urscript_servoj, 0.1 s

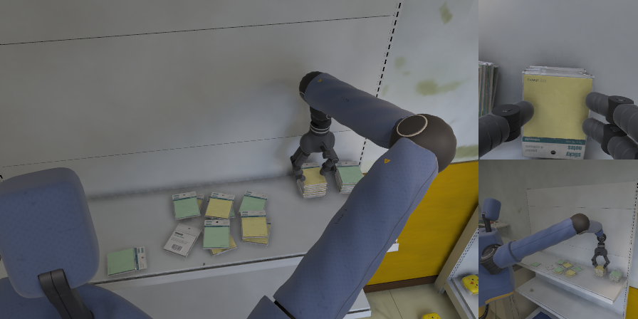R joints 116 24 -126 82 -69 27 25, 905 -200 90, 0 0 -100, -51 86 0, 53, tips 0 -38 176, 15 38 178, -15 38 178. Torso joints 878. Base. Camera -138 -337 1082, 69 27 -67, 35 -94 -1
servoj([2.0310, 0.4231, -2.2007, 1.4259, -1.2022, 0.4692, 0.4281])
rq_move(167)
set_thumb([0.000, -0.038, 0.176])
set_index([0.015, 0.038, 0.178])
set_middle([-0.015, 0.038, 0.178])
set_torso([0.878])
set_base([0.000, 0.000, 0.0000])

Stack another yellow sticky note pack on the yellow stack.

servoj([2.0420, 0.4227, -2.1975, 1.4259, -1.2123, 0.4758, 0.4254])
rq_move(148)
set_thumb([0.000, -0.044, 0.176])
set_index([0.015, 0.042, 0.178])
set_middle([-0.015, 0.042, 0.178])
set_base([0.000, 0.000, -0.0001])
